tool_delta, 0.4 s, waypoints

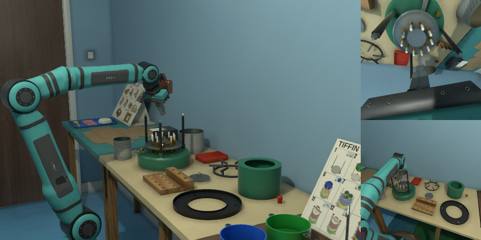R -89 361 1978, 27 88 40, -83 0 56, 0. Camera 614, 0 20 98, 100 2 0

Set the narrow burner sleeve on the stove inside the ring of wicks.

R488557468500500500580
